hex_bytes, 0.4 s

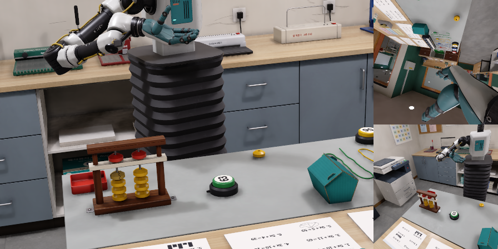R -35 314 1924, 71 -53 -47, 63 77 9, 96, tips 15 -12 123, 21 106 124, 4 106 125, -13 107 122, -28 104 102. Base. Camera 1590, -2 32 95, 100 6 0

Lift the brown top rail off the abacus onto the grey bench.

B6551B86BAF8D48EF1000800800800800800800800800800800800800800800800800800800
